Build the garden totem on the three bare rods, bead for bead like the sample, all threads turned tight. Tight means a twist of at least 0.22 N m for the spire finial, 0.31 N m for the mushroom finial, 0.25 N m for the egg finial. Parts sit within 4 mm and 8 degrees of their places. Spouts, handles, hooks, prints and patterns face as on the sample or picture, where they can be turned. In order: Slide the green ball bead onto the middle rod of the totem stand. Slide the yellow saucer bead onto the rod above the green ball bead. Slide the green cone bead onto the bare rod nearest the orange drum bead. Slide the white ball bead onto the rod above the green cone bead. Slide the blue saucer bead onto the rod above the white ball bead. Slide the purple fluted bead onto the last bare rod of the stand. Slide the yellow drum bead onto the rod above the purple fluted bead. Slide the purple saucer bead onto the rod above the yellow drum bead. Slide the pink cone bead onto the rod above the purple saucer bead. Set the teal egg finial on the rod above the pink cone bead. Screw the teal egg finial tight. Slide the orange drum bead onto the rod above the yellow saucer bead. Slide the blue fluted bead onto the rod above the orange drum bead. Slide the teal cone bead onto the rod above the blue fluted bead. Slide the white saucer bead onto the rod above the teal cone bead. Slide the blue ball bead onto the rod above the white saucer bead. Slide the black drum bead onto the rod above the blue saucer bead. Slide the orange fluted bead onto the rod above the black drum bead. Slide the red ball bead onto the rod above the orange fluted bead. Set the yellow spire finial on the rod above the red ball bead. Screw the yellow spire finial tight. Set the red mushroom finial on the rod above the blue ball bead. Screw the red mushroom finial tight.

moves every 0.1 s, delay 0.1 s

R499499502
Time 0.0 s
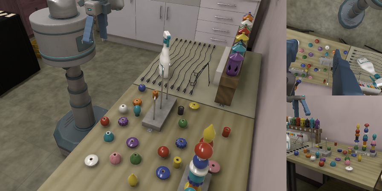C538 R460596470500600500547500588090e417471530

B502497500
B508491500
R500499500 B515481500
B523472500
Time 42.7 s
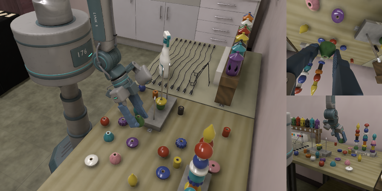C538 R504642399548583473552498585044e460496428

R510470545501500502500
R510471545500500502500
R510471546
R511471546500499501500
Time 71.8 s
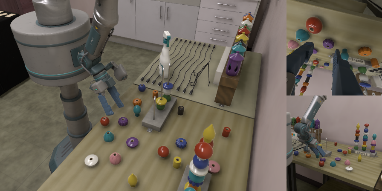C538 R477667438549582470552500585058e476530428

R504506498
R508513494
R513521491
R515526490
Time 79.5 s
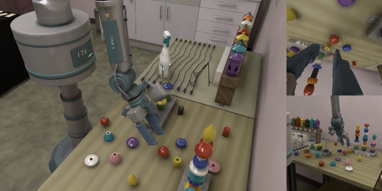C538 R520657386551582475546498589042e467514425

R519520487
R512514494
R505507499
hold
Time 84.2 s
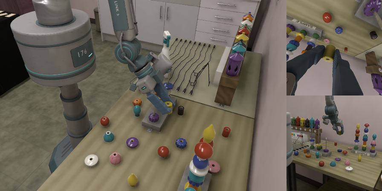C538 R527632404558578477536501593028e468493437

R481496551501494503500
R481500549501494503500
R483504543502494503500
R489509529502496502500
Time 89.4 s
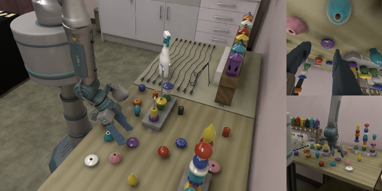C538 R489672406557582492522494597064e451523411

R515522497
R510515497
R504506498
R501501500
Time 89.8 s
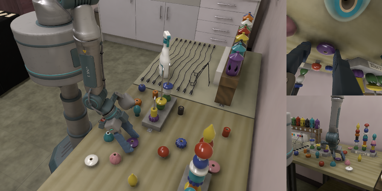C538 R495681404557582492522494597064e456533411

hold
R500499502500500500460
R500499501500500500460
R500499501500500500460
hold
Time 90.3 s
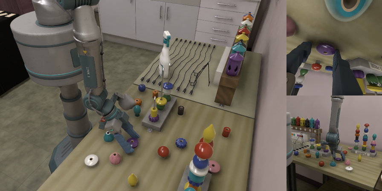C538 R495681404557582492522494597056e456533412

R500499501500500500460
R500499501500500500490
R500499501500500500490
R499499502500500500490
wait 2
R500499501
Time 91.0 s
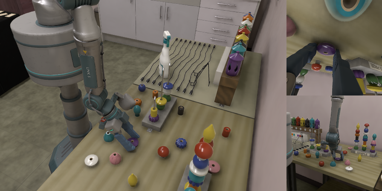C538 R495681404557582492522494597049e456533412

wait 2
R500492501
R500483501
R500471502
R501461503499501500500
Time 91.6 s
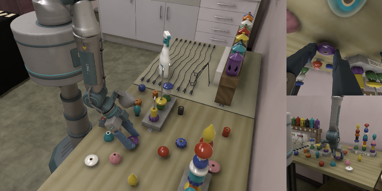C538 R495676404557582492522494597049e456530412

R505454507500502500500
R509453512500503500500
R513455517
R516458522
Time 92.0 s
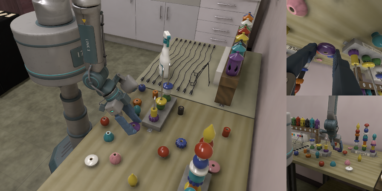C538 R498657407556582490526495596049e457512417

R520462526500499500500
R523466530500498500500
R526471534500497500500
R526475535500496499500
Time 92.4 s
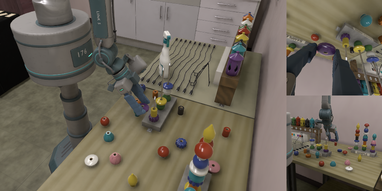C538 R507642419556582490524495597049e463496430

R525481532500496499500
R521487528500496499500
R515497520500497499500
R508504512
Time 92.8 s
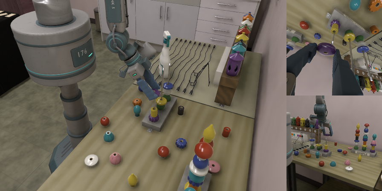C538 R518635431557582493519495598049e469489443

R502505505501499500500
hold
hold
R499498501
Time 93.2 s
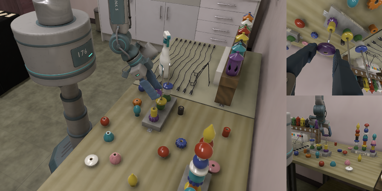C538 R519637433557582495518494598049e472490444

hold
hold
R498503501
R497508501
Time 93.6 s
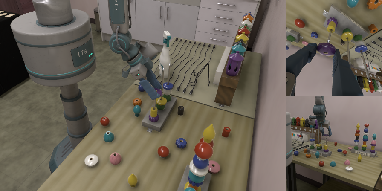C538 R519637433557582495518494598049e472490444

R498510501
R499511501
R499516501
R499521500
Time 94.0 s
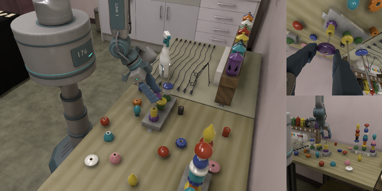C538 R519642433557582495518494598049e473494443

R499525500
R500526501
R499521501499500500500
R499513501499500500510
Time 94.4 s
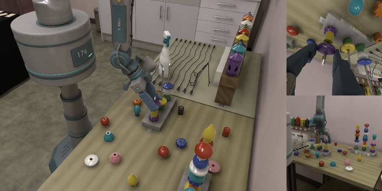C538 R519654433557582495518494598049e477505439

R499505501500500500508
R499501501500500500500
hold
hold
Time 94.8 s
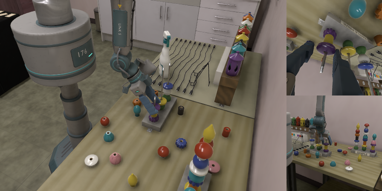C538 R519656433557582494518494598057e479509439

hold
R493493503
R486487504
R474482500500501500500
R465482493501501500500
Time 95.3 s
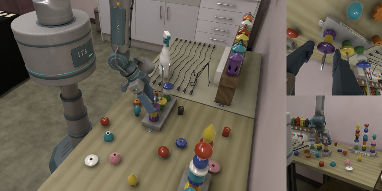C538 R516654434557582494518494598057e477506438

R461491480502503501500
R461502468502504501500
R463509462502503501500
R464511460501502500500
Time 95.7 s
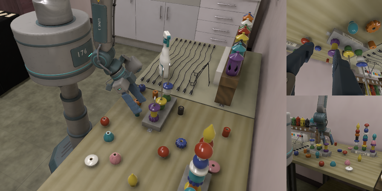C538 R500651426556582494522493597057e465503428

R465510459
R465511460
R466511460499500500500
R467512460498500500500
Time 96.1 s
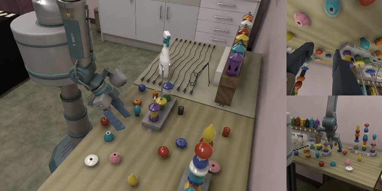C538 R485656408556582494523492597057e447508413

R470514461496500500500
R475517465496500500500
R487517475497500500500
R497514486
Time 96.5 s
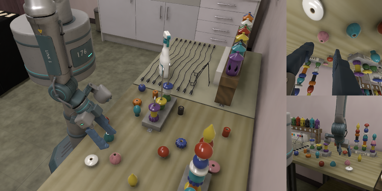C538 R471662391557582491522495597057e431515404

R501508495
hold
hold
hold
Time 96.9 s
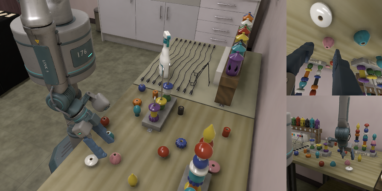C538 R471667386557582490522496597057e430520403

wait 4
R500498502
hold
R499499502
hold
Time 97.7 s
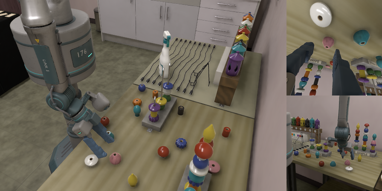C538 R471667387557582490522496597057e430520403

R502503500
R506509499
R511518497
R516525496
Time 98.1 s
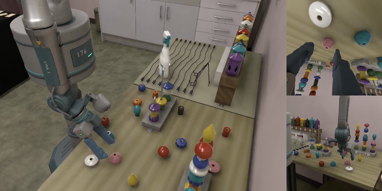C538 R472669386557582490522496597057e431522403

R517525496
R513519496
R507510498
R502503500
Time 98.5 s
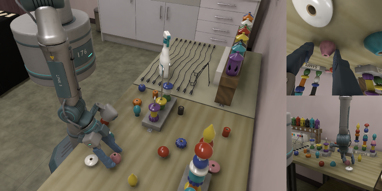C538 R479679384557582490522496597057e437532403

hold
hold
R500499501500499500460
R500499501500499500460
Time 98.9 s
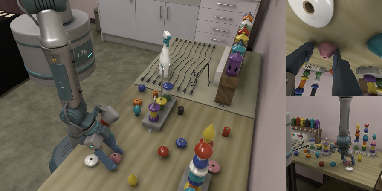C538 R479680384557582490522496597057e437534403

R500498501499500500460
R499498501499501500460
R500498501500500500490
R500498501500500500490
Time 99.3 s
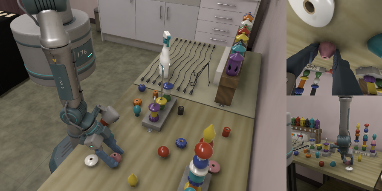C538 R479681384557582490522497597045e437534403

R499498501500500500490
hold
hold
hold
R500499501
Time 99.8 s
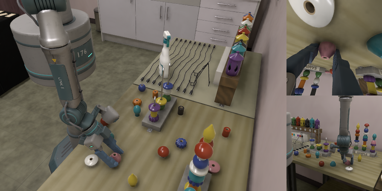C538 R479681383557582490522496597045e437534403

hold
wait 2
R500490501
R500481502
R504470507
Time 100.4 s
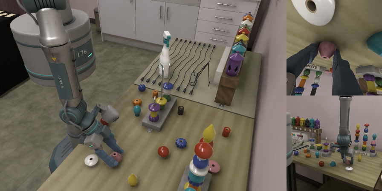C538 R479678383557582490522497597045e437533403

R509463514500501500500
R517462523501501501500
R524467532502500501500
R527470536
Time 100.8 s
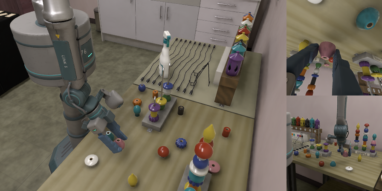C538 R485664390556582490524496597045e442518407

R527471536501500501500
R527471536
R527471537
R527471537
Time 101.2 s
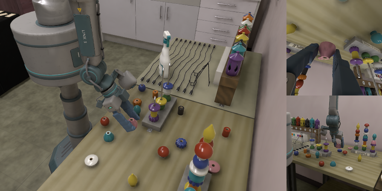C538 R497652406554583491524495597045e454505418

R527471536500498499500
R528472536499498499500
R528473536498498499500
R526478535499497499500
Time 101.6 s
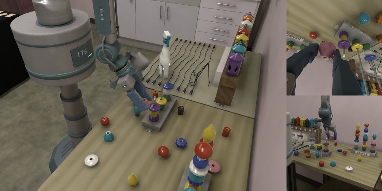C538 R510640421555583491522496597045e464494433

R523484531499496498500
R516495521
R509503512500498499500
R503505505
